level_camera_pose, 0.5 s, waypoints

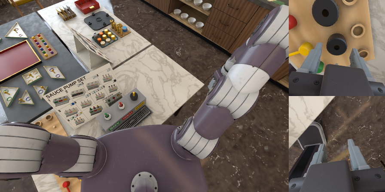R 394 623 388, 0 100 -1, 99 0 16, 48. L -431 845 29, 1 100 0, -19 0 98, 64. Base. Camera 1693, 0 88 47, 100 0 0
R598656347500600499599500516048 L392711257501600500481500598064 B500500500

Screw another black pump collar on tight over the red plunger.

L392720257500600500480500598064
